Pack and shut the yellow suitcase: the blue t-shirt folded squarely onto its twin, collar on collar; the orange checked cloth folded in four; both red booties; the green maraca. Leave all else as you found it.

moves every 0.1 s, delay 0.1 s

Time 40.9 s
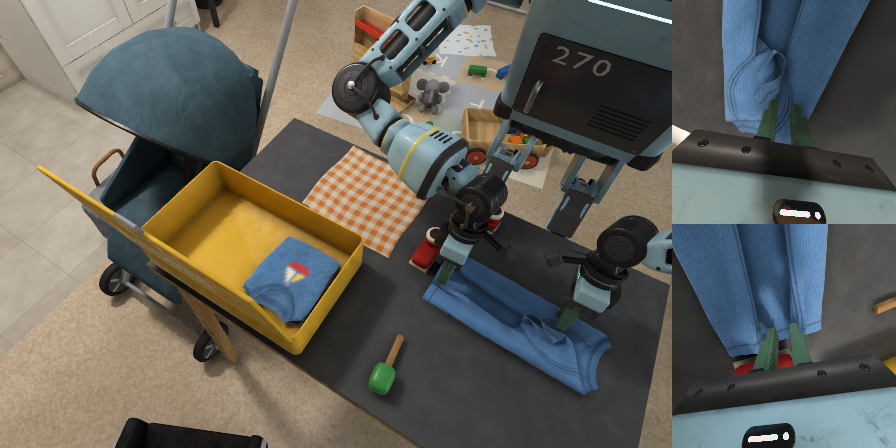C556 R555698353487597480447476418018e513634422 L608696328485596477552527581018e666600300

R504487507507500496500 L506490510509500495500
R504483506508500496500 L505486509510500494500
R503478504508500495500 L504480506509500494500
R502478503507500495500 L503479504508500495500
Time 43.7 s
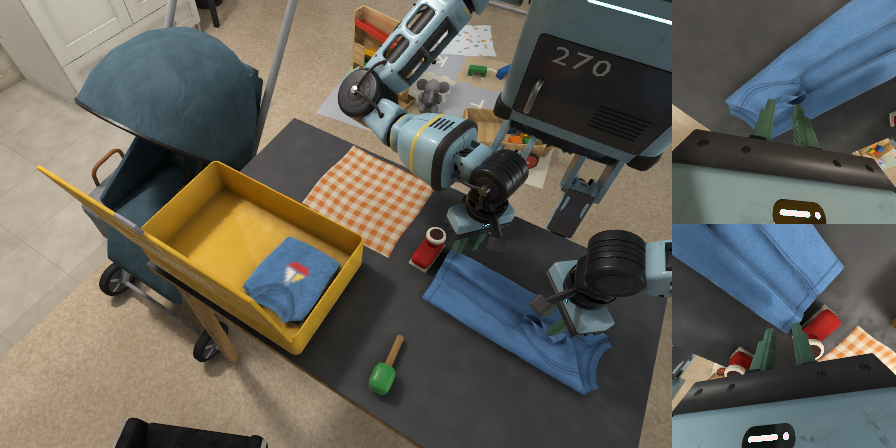C556 R565685362500600500402500478026e516639422 L593681321500600500487500599024e659592299

R501502502500519500500 L474502504500481500503
R501502501500519500500 L470502506500481500500
R502502502500519499500 L469502507500481500503
R501502501500519500500 L469502509499481501500
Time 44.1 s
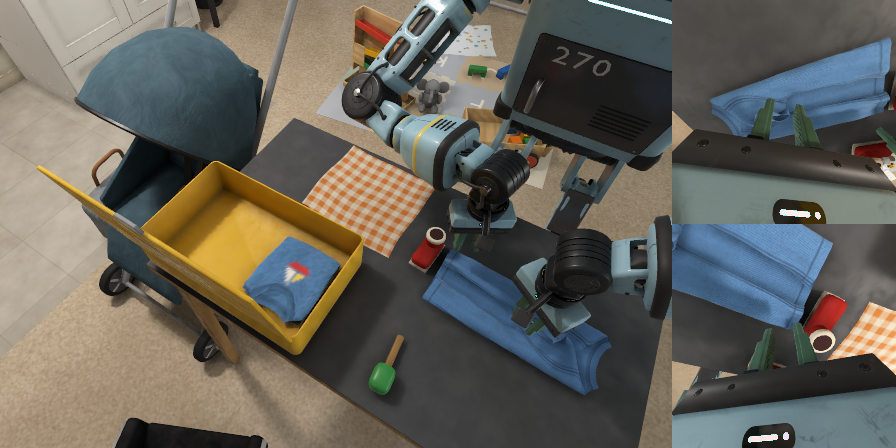C556 R565686363500600500400500507027e519641423 L582682322501600500459500591027e649595303

R501503501500519500503 L469503511499481501500
R501503501500519500500 L471503512500482500500
R501503501500519500500 L474504512500483500500
R501503500500518500500 L476504513500487501500
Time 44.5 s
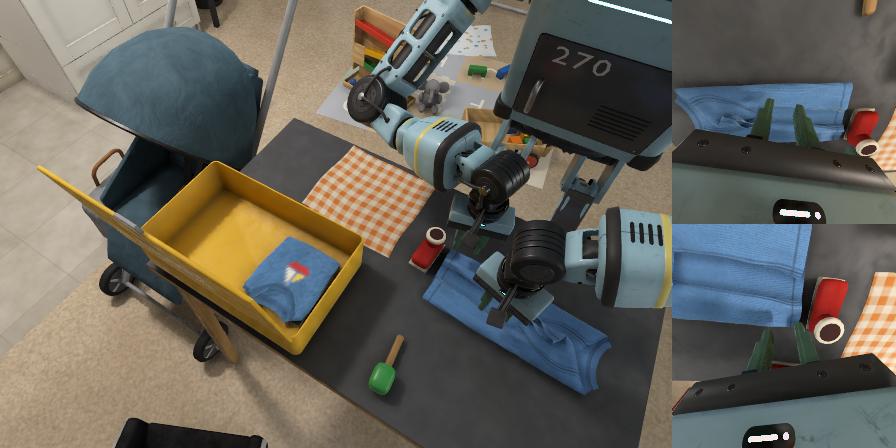C556 R566687364500600500407500536030e522645425 L569683327501600500435500576028e638599309

R500503500500517500500 L478505515500491501500
R500504500500512500500 L480507516500494500500
R500504500500506500500 L480508516499496500500
R500505500500502500500 L482510516499496500500
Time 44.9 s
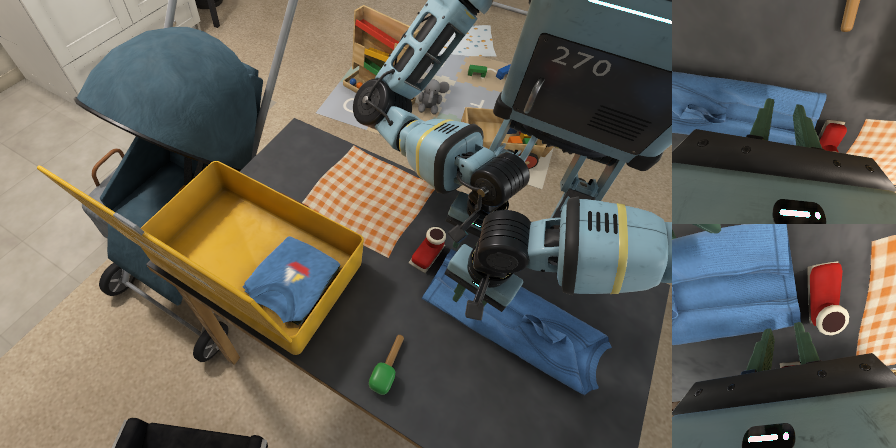C556 R566688364500600500418500557030e525647427 L559685334500600500424500565028e629602315

R500505500 L485510514500496500500
R501506500 L489509511500496501500
R500506500 L492509508500497501500
R500507501 L495509505500498500500
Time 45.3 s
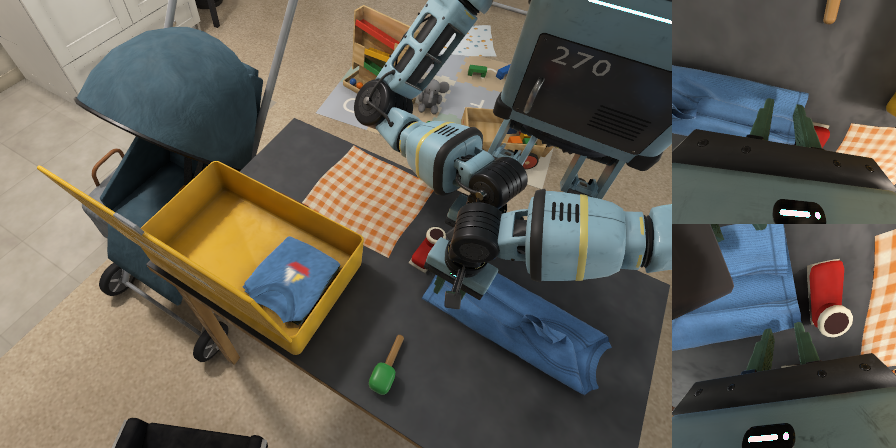C556 R566690364500600500419500559030e525648428 L552689340500600500420500560028e622606322

R500507501 L497508504
R500507500 L499507502
R500506500 L500507501
R500506500 L500507500
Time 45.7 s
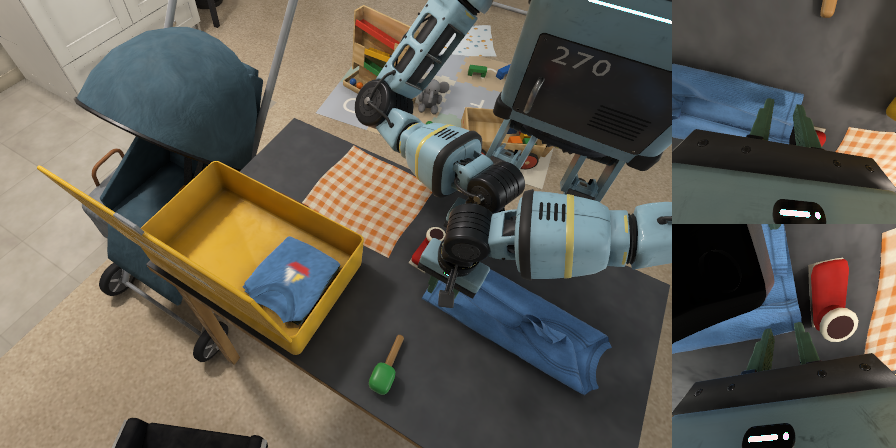C556 R566694364500600500419500558030e526649428 L551693342500600500419500559028e620608325

R499506500 L500507501
R499506500 L499506501
R500505500 L499505501
L500503500
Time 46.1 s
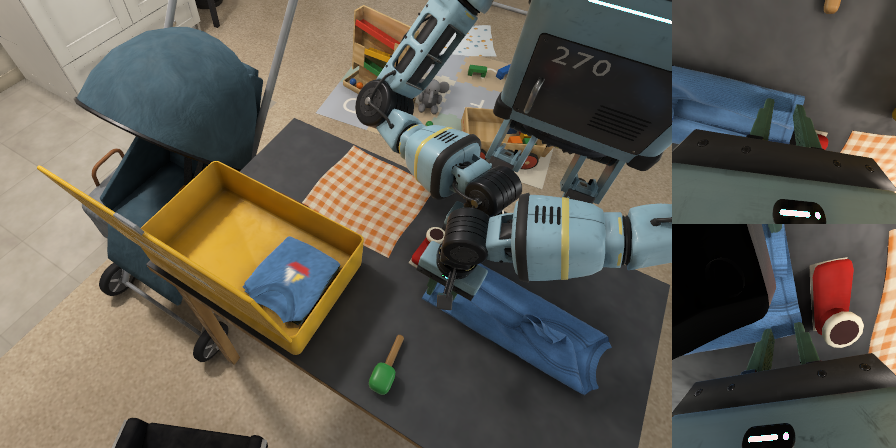C556 R566696364500600500419500559030e526649429 L551696342500600500419500559028e620610326

hold
hold
hold
R500502500 L500502500
R500504500 L500504500
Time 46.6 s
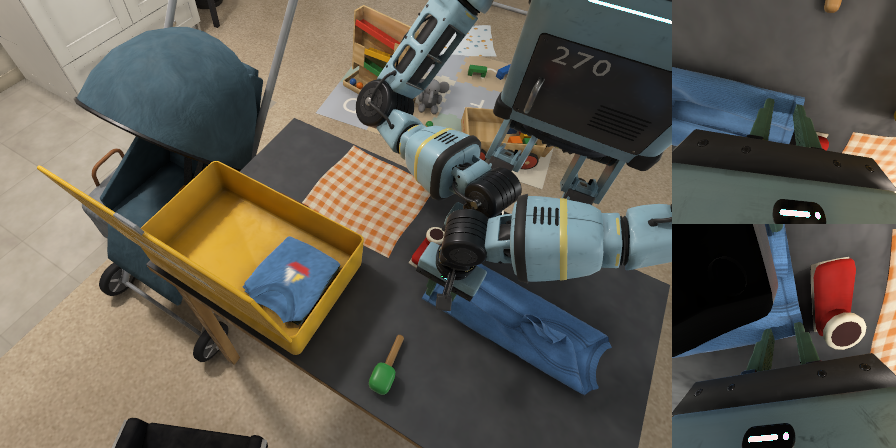C556 R566697364500600500419500558030e526649429 L551697342500600500419500559028e620610326

R500506500 L500505500
R500506500 L500506500
R500507500 L501507500
R500507501 L501507500
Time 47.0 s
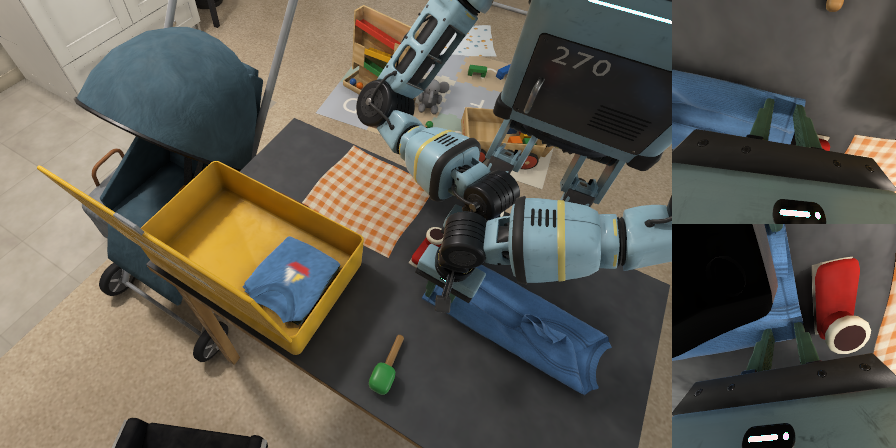C556 R566699364500600500419500558030e526650430 L551699342500600500419500559028e620612327

R500506501e498499501 L500505500
R499505501 L500504500
L500504500
hold
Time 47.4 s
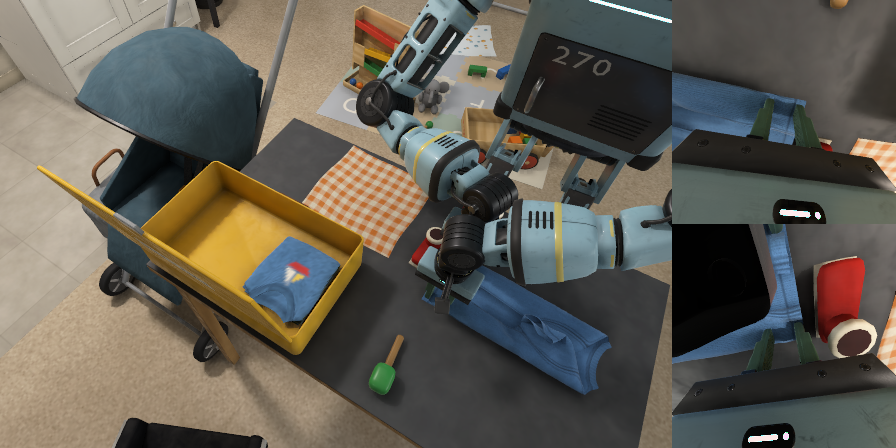C556 R566701364500600500419500558030e526649430 L551701342500600500419500559028e620613328

hold
R500504500
R501504500500500500493 L501503499500500500495
R501504500 L502503499
R501504500501500499495 L502503499500500500496
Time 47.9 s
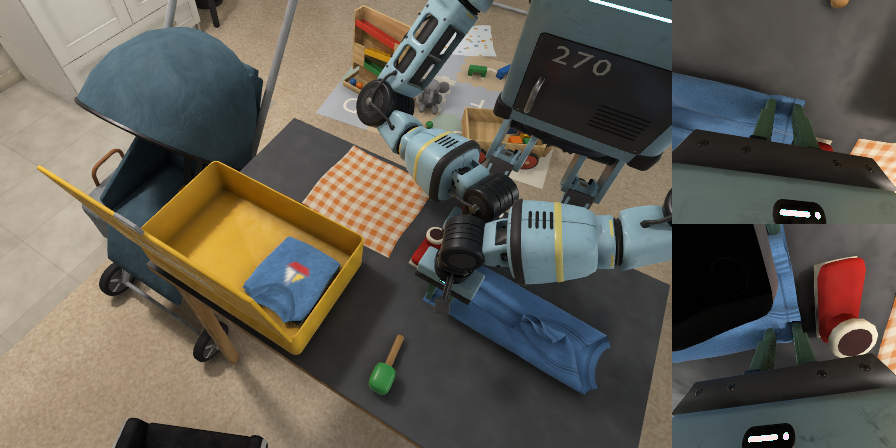C556 R566701364499600499419500558023e526649430 L551701342500600500419500559024e620613328

R501504500
R501504500500500500495 L501503499500500500495
R501504499500500500500 L502503498
R501504499501500499496 L502503499500500500496
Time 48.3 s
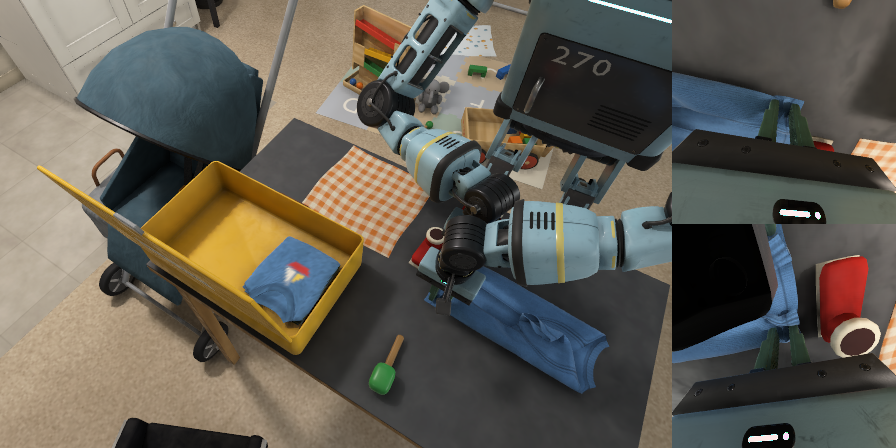C556 R566701364499600499419500558016e527650429 L552701342500600500419500559016e620613328

R501504499 L502503498
R501504499500500500494 L501503498500500500494
R501504500500500500494 L501503499500500500494
hold
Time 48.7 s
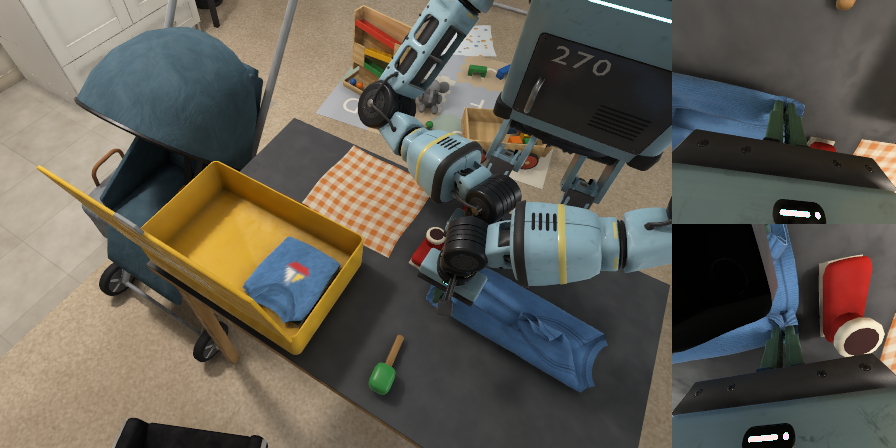C556 R567701363499600499419500558006e527650429 L552701341500600500419500559004e620613327

hold
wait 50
R500500500 L501499499
R501496500501500501500 L501495499501500501500
R502492499 L502491499501499502500
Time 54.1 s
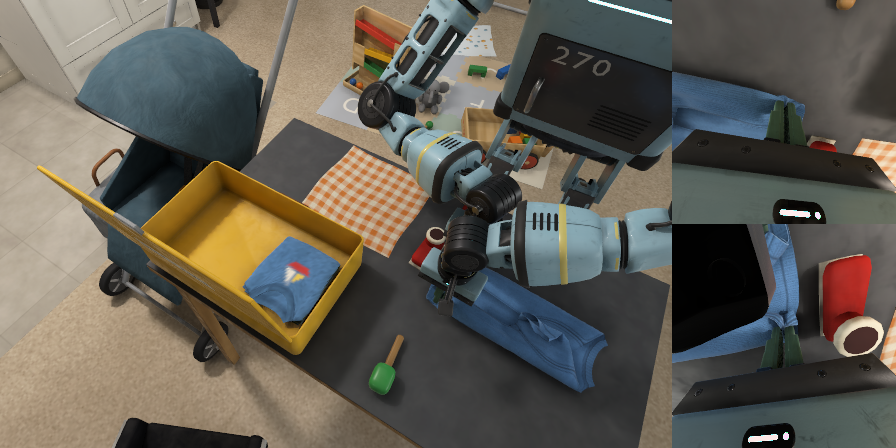C556 R567700363499600500419500558005e527650429 L553700341500600500419500559003e621612327

R502489498502500501500 L502488499501500502495e506489489
R503487497502500502500 L503487497501500502500e507488489
R505486497 L504487497502500502500
R506485496501500502500 L505486496502500502500
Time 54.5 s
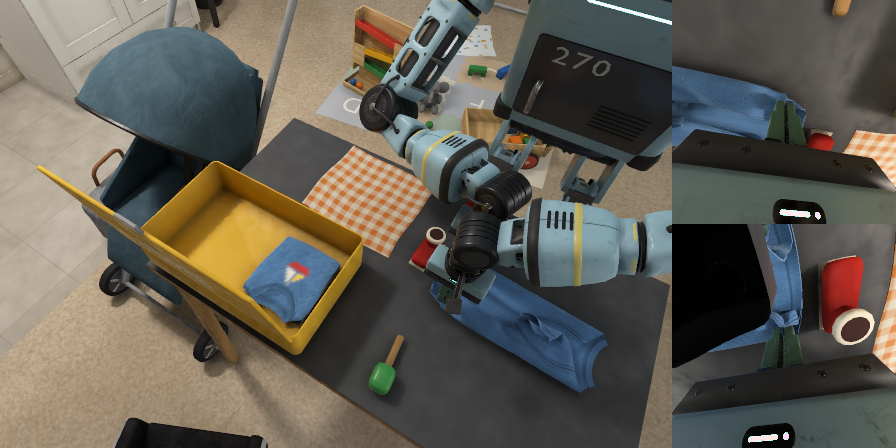C556 R568695362497600502419496558005e528649425 L554695340497600502419497559002e623609322

R507486496502500503500e501493482 L507486496502500503500
R508486494502500503500e498488477 L508486495502500503500
R509487493502500503500e498487476 L508487494502500503500
R510488493502501503500e500487475 L509488493502500503500
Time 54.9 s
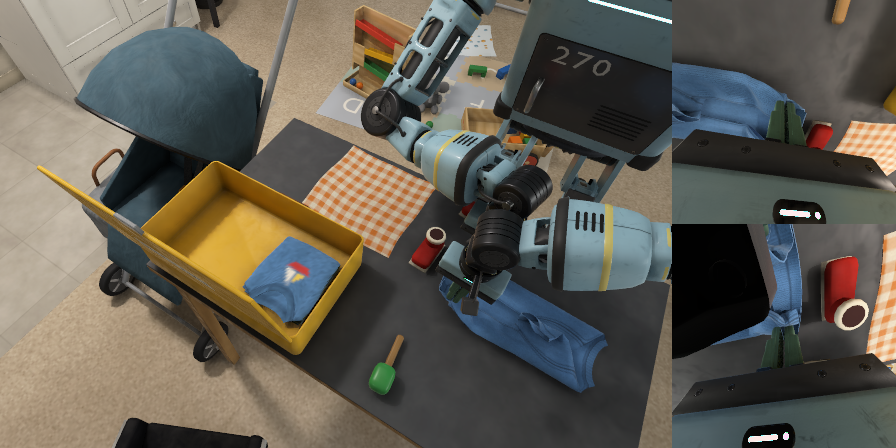C556 R572689360493600504419492558005e528646418 L557688338493600504419492559002e629605316

R511489493502500503500e501486475 L511489493502500503500
R511490492502500502500e502485476 L511490492502500502500
R510491493502500502500e503485478 L510491493502500502500
R509493494502500502500e504488482 L509493494
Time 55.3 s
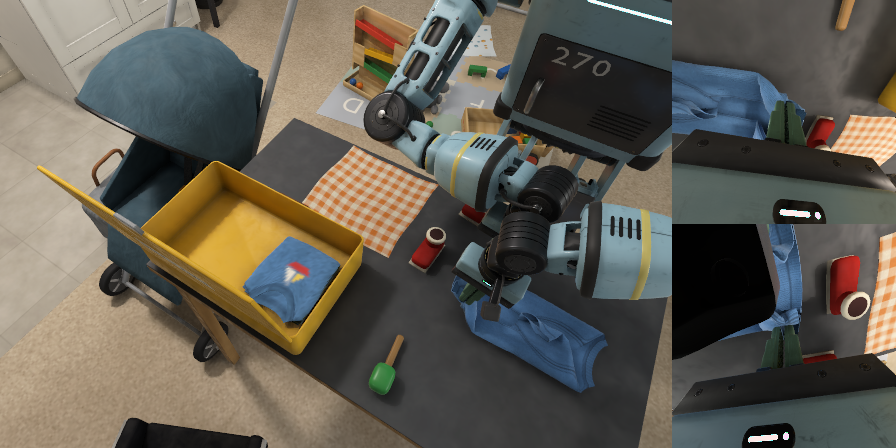C556 R576684356489599507420487558005e528640408 L561684335489599507420487558002e636602311

R508495495e504491486 L507494495501500502500
R505497497 L504497497
R501499499500500500500
R500500500
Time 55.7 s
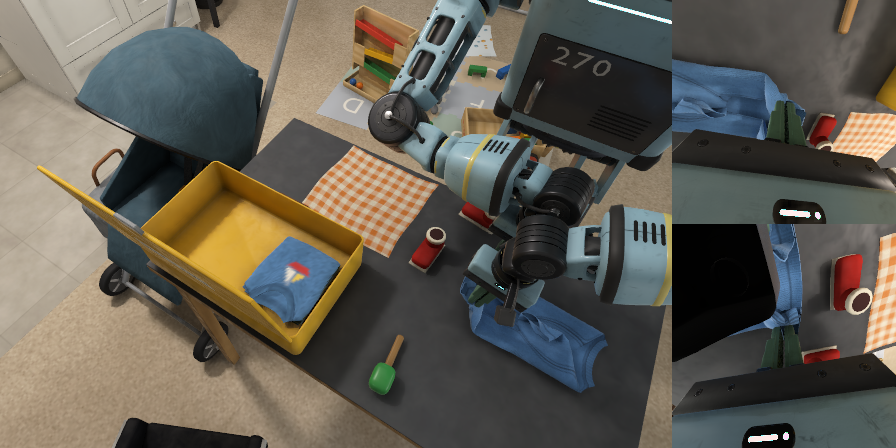C556 R579682355487599508420485558005e529636402 L564682333487599508420484558002e640600308

hold
hold
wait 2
B500502500
B500504500
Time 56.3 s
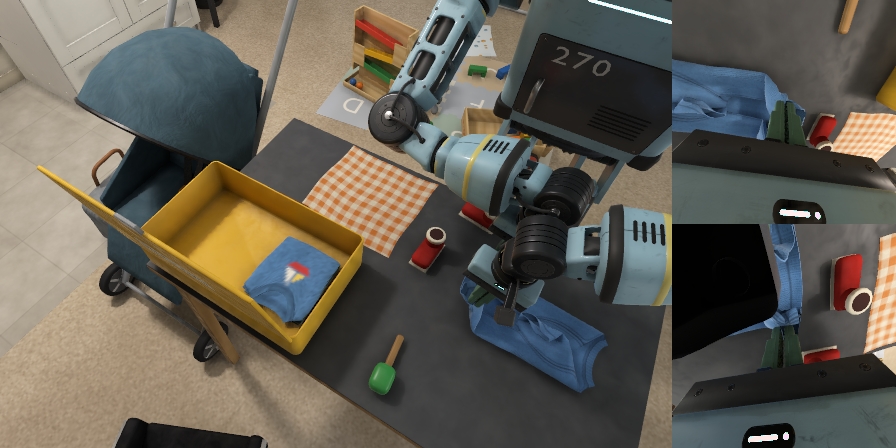C556 R579682355487599508420485558005e530636402 L563682333487599508420484558002e640600308

B500506500
B500507500
B501508500
B501509500
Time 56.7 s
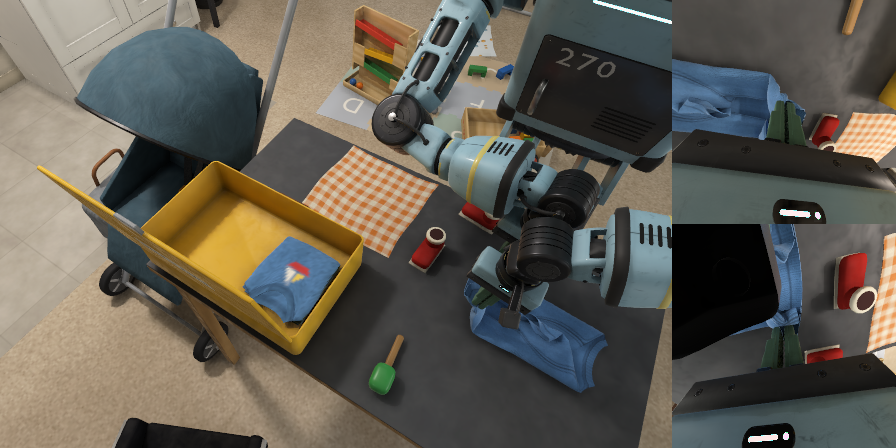C556 R581682353487599508420485558005e532636400 L565682332487599508420484558002e642600306

B501510500
B500510500
B500509500
B500508500
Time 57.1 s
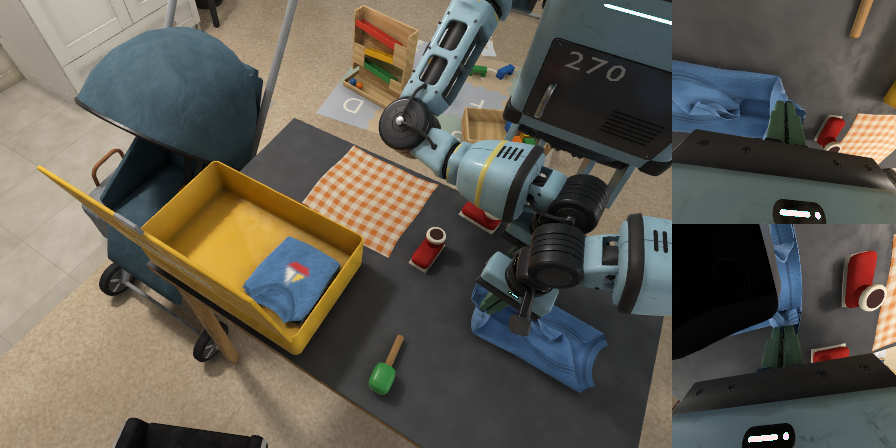C556 R584682351487599508420485558005e535636398 L569682329487599508420484558002e646600304

B501506500
B501505500
hold
hold
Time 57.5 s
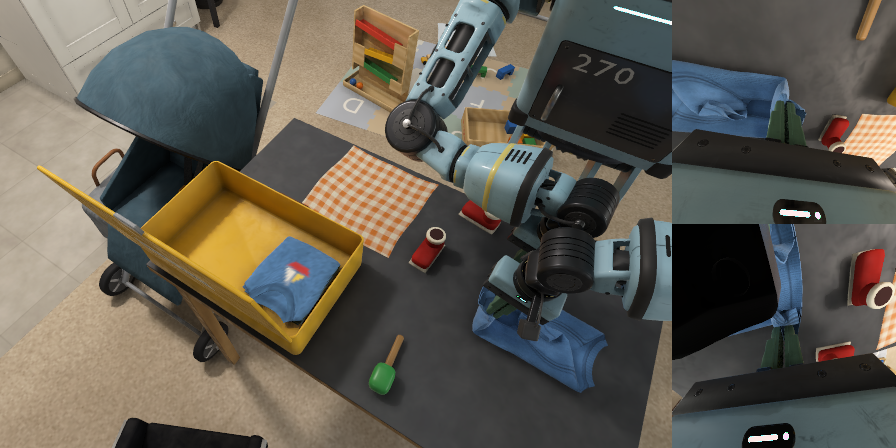C556 R586682349487599508420485558005e537636396 L571682327487599508420484558002e648600302

hold
hold
hold
hold
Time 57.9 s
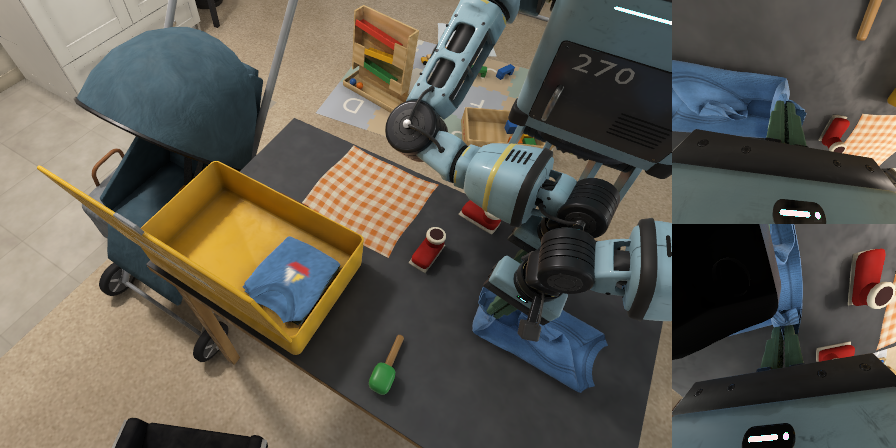C556 R586682349487599508420485558005e537636396 L571682327487599508420484558002e648600302

hold
hold
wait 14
R499500501 L498500501 B500500502
R497500502500501500500 L497500502500501500500 B500500505
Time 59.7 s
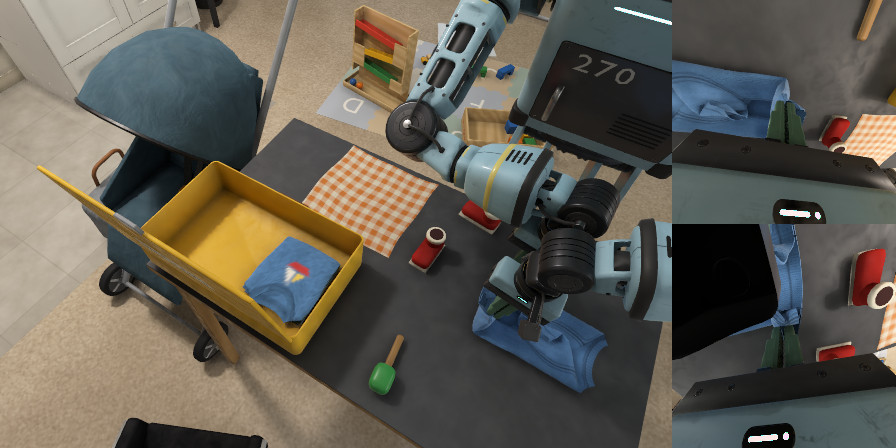C556 R587682349487599508420485558005e537636396 L571682327487599508420484558002e648600302

R496500503500502500500 L495500504500502500500 B500500507
R495500504500502500500 L493500505500502500500 B500500510
R494500504500503500500 L492500506500502500500 B500500513
R493500505500503500500 L491500507500503500500 B500500515
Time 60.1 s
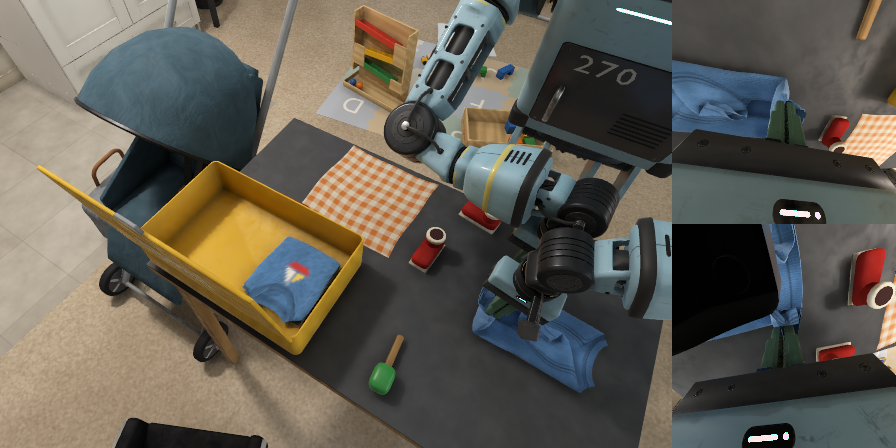C556 R586682349487599508420485558005e536636395 L571682327487599508420485558002e648601303

R492500506500503500500 L489500508500504500500 B500500517
R490500507500504500500 L488500509500504500500 B500500519
R490500508500504500500 L487500510500504500500 B500500520
R490500508500504500500 L486500510500504500500 B500500521
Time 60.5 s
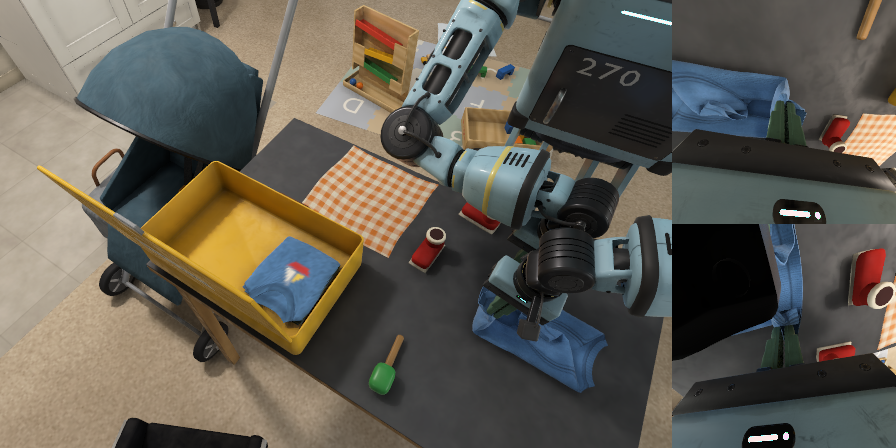C556 R586682349487599508420485558005e535637393 L571682327487599508420485558002e649601307

R489500508500505500500 L486500510500504501500 B500500522
R489500508501505500500 L485500511500504501500 B500500523
R489500508501504500500 L485500511500505500500 B500500523
R489500508500504500500 L485500511500505500500 B500500523
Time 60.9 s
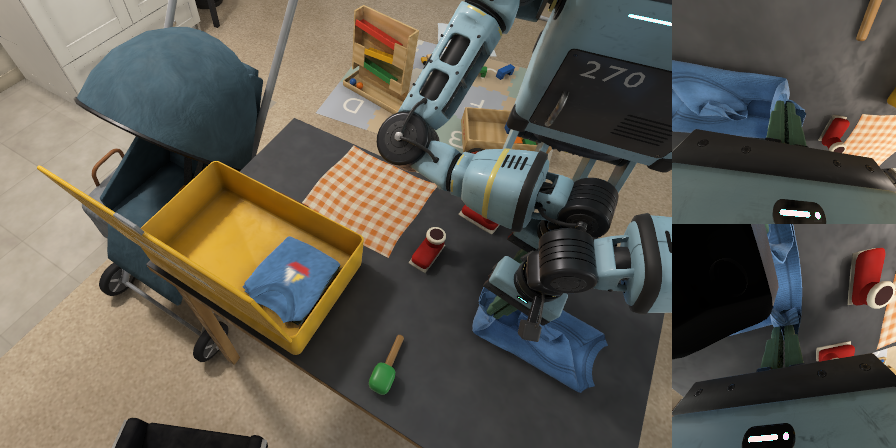C556 R587682349487599509420485558005e533638391 L571682327487599508420484558002e651603311

R489500508500505500500 L486500510500504500500 B500500523
R490500508500505500500 L487500510500504500500 B500500521
R491500507500504500500 L488500509500504500500 B500500520
R491501507500503500500 L488500509500504500500 B500500518
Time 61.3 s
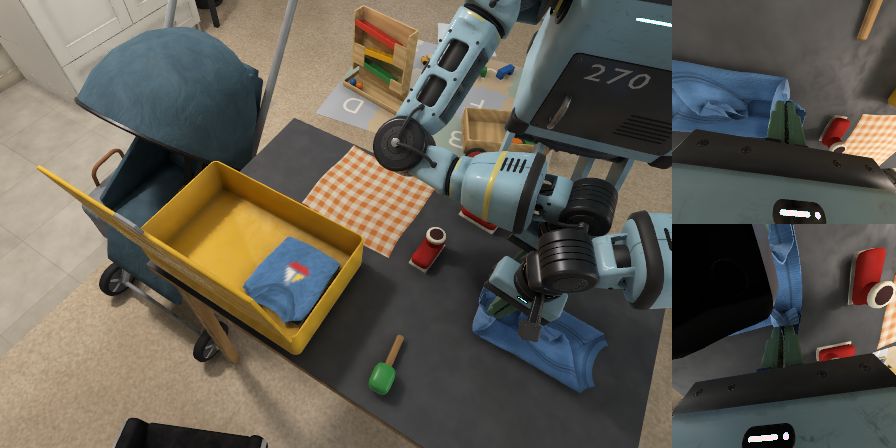C556 R587682349487599508420485558005e531638388 L571682327487599508420484558002e651603316

R492500506500503500500 L489500507500503500500 B500500517
R493500505500503500500 L491500507500503500500 B500500514
R494500504500502500500 L493500506 B500500512
R496500503500502500500 L494500504500502501500 B500500510
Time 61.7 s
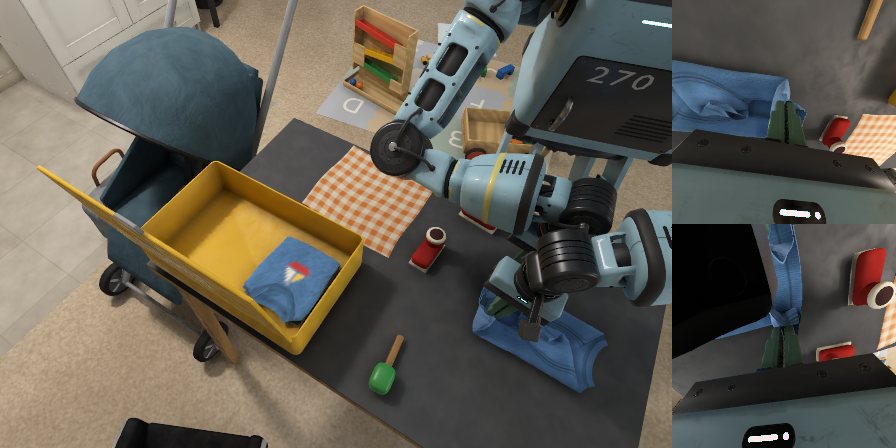C556 R586682349487599508420485558005e530638386 L571682327487599508420485558002e652604319

R497500502 L496500502 B500500507
L498500502 B500500504
R499500501
hold
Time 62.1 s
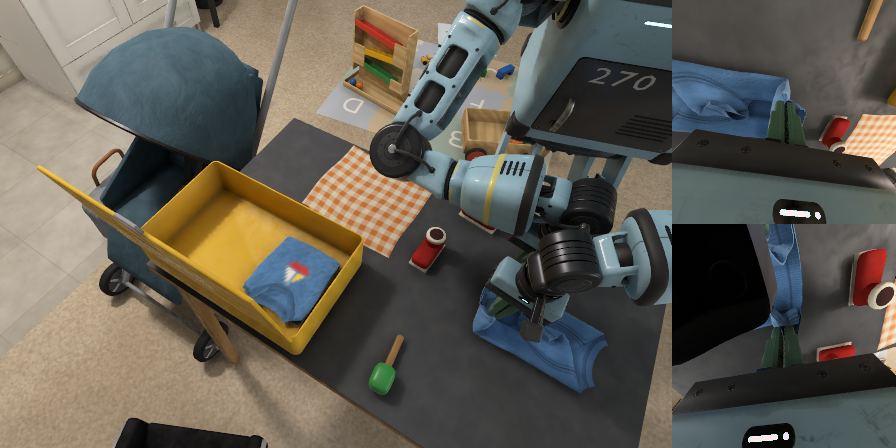C556 R587682349487599508420485558005e529638385 L571682327486599508420484558002e653604321

R500500500
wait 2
R501496499500500501500 L501496499501500500500
R503493498e501493491 L503493498502500500500
R504490498499500502500e501490487 L504491497502500500500
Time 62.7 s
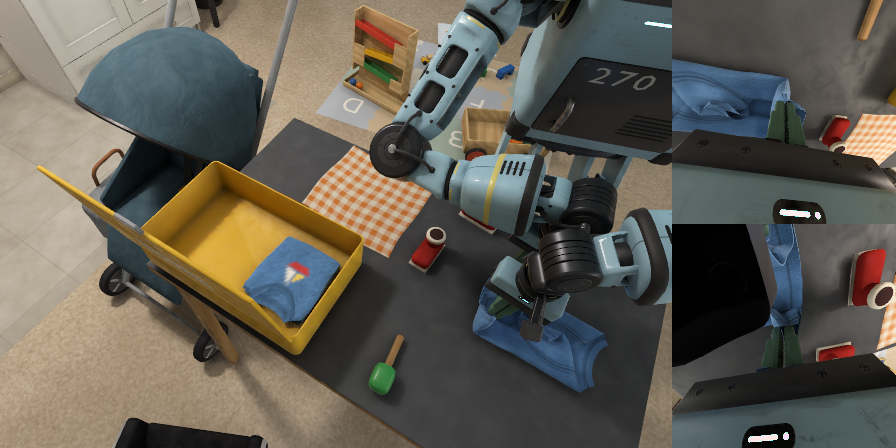C556 R587681349487599508420484558005e529638384 L571681327486599509420484558002e653604320

R504490497499500503500e502491487 L504490497502500500500
R505490497499501503500e504492487 L505490497503500500500
R506490496499501502500e505491486 L506490496503500500500
R507491495499500503500e507491485 L507491495503500500500
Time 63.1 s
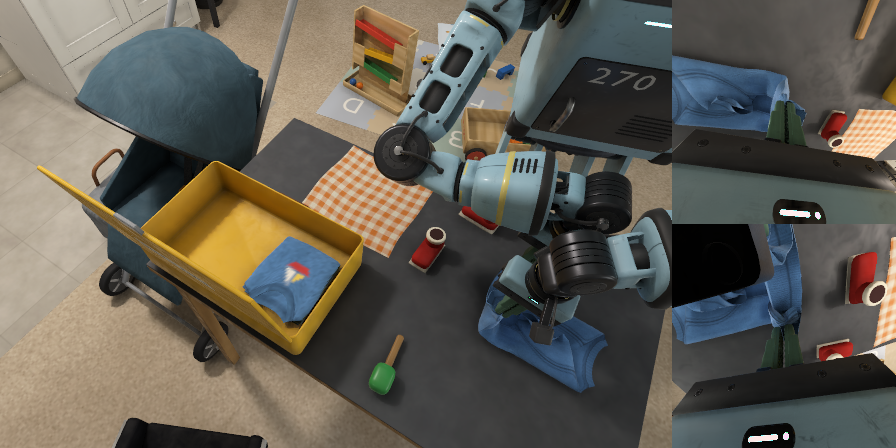C556 R589677347483598507421482558005e530634379 L573677326486598512420482557002e655602319

R507493494499500503500e509492485 L508493494504500500500
R509495494500500503500e511492485 L509496494504500501500
R510498493500500504500e513492484 L510499493504500502500
R512500491500501505500e515489481 L512500492503500502500
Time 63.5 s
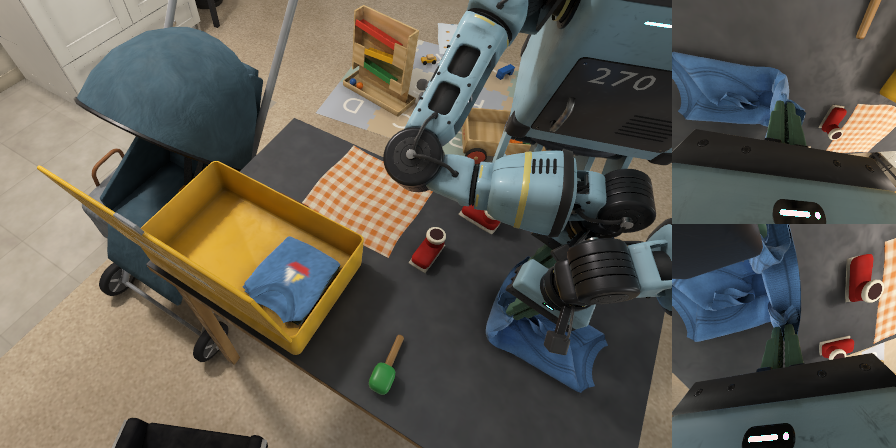C556 R592674345479598506422479559005e534631372 L577674323486598517420479556002e659602316

R514502491501501505500e517487479 L514502490504499503500
R515503489502500505500e519486479 L515502489504499504500
R516503488502500505500e521485480 L516503488504500504500
R516503488501501505500e523485480 L517504489504500503500
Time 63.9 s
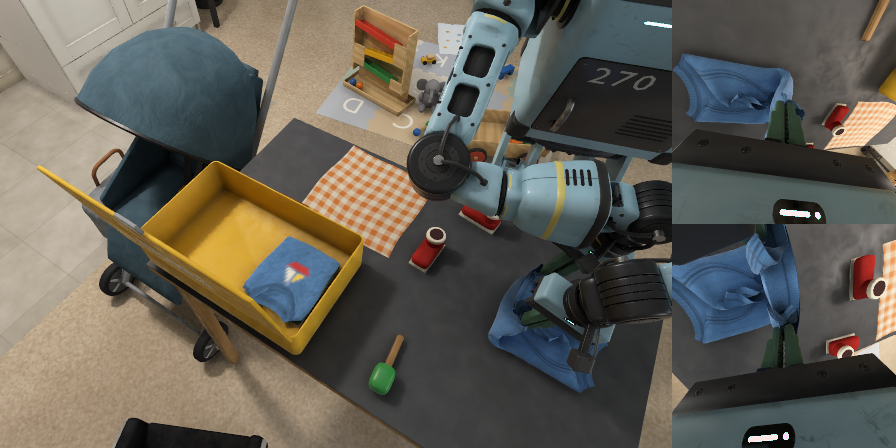C556 R598674341472596508424473559005e541625363 L582674319482596522421472554002e667603313

R517504488501501504500e524485482 L517505489504499503500
R516506489501500504500e524486484 L516506489504499503500
R515506489501500505500e525485485 L515506488504500504500
R514509490502501505500e527488487 L515510490503500504500
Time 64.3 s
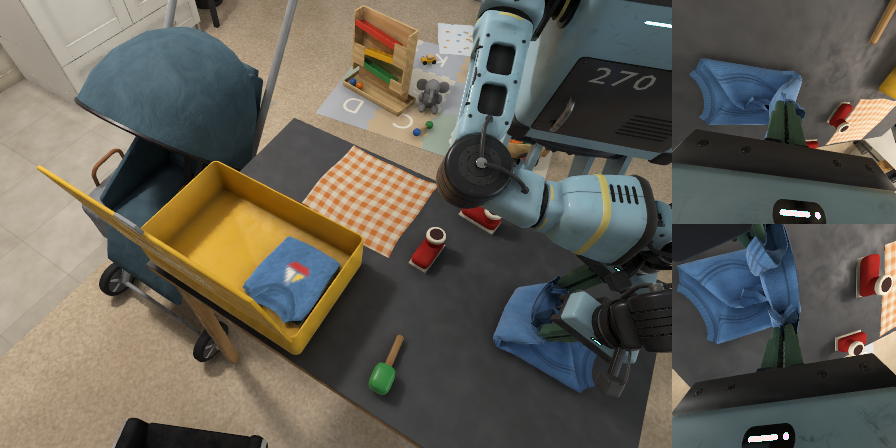C556 R605676336465593510426466559005e552619355 L589676314477593528422465552002e676606312

R515512489503501504500e528489489 L514512490502499504500
R513514490503500504500e527492492 L513515491503499504500
R512515491502500503500e526498496 L512516491503499504500
R510515493501501503500 L510515493502499504500
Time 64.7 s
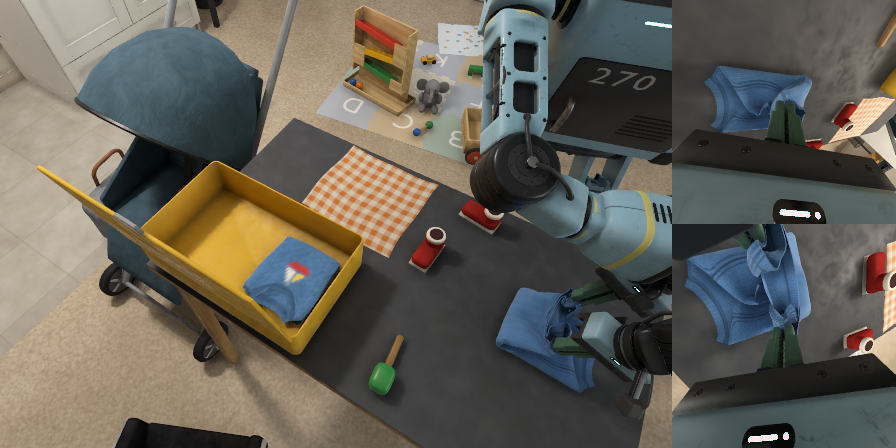C556 R611681331458590514430458558005e564614350 L596681310471590532424458549002e683611312

R508514495501501503500 L508514494501500503500
R506513496502500502500 L506514496501500503500
R505512496501500502500 L505512496501499502500
R505512497501500502500 L505512497502499502500
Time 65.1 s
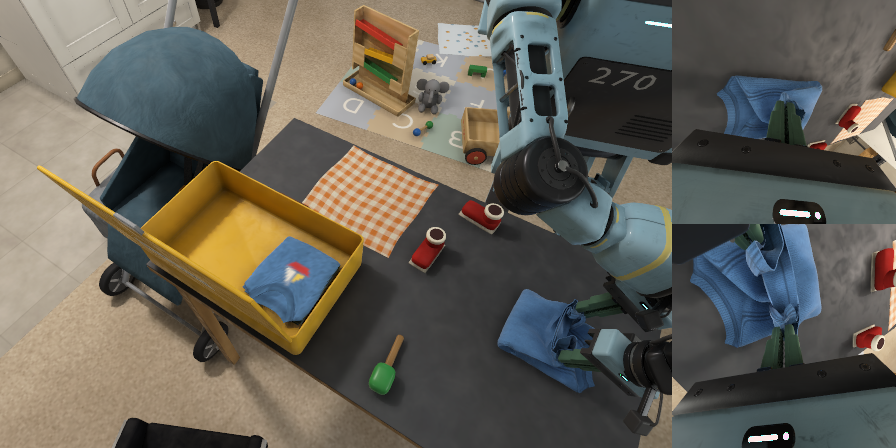C556 R615688328455588517432454557005e573616350 L599688307467588534426453548002e686615313

R504511497 L503511497
R503510498500500501500 L503510498501500501500
R501508498500500501500 L501508499
R501504499 L501505499500500501500
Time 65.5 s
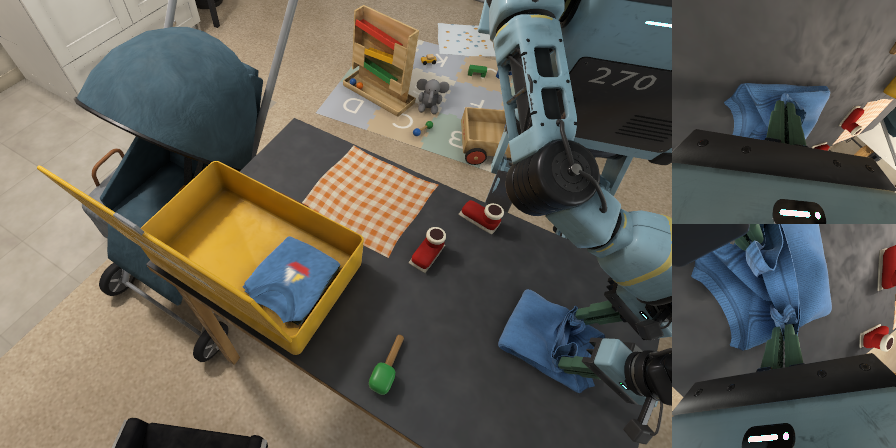C556 R616692327453586518433452557005e578619352 L601692306465586536427451546002e687618314

hold
hold
hold
hold
hold
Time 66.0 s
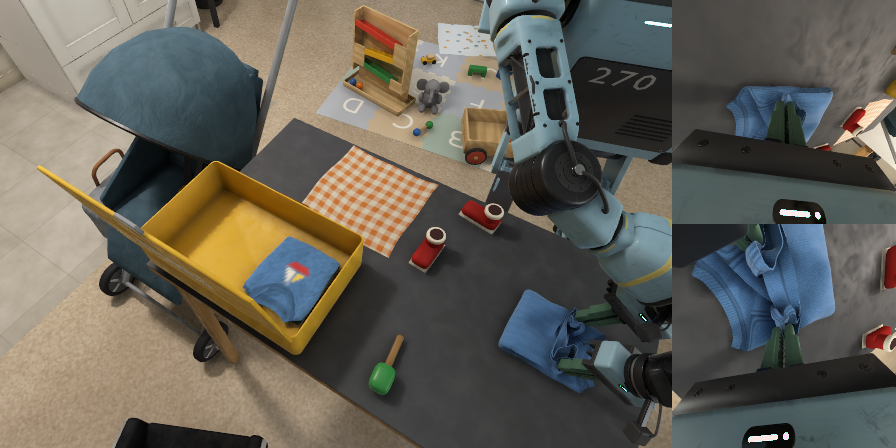C556 R616694327453586518433451557005e579619352 L601694305464586536427450546002e687619315

R501502499501500502500 L501501500501500502500
R502503498502500503515 L502502499502499503518
R503503499502500502500 L503503498
L502502498501500501500
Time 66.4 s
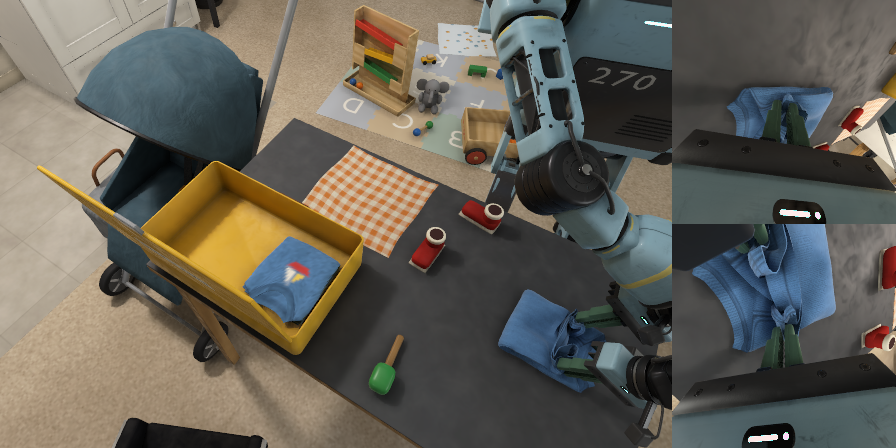C556 R617694327450584520435449556012e582620352 L602694305461585537428447545017e688620315

L500501500500501500500
R501501499498500498500 L500500500499500498500
R504502498497500496500 L503501498497500495500
R506503496496499493500 L506503495495501493500
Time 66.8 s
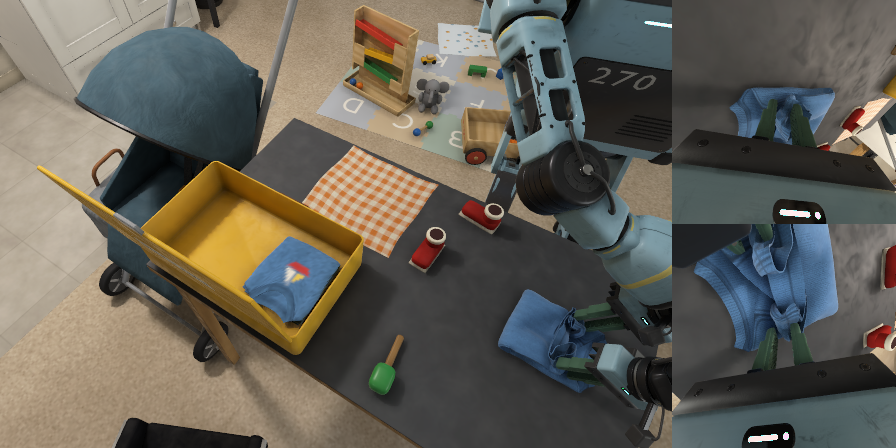C556 R618695326452586519434450556020e583620352 L602695305463585536427449546020e688620315

R509504494495499491500 L509504493495502492500
R510504492494499491500 L511504492494502491500
R512503492493498490500 L512503492493501489500
R513502491493498489500e487497498 L512502492493501488500
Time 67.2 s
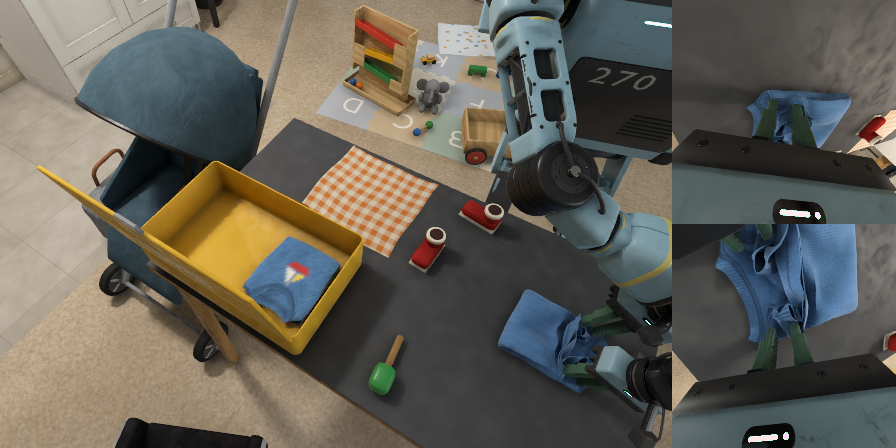C556 R622696323463592511428464559020e579620352 L606696302475592529423463551020e686617314

R512498491493498489500 L512498491493502489500
R511494492494499489500 L511494492494502490500
R508488495495499490500 L508487494495501491500
R504483497495499492500 L504482497495501492500
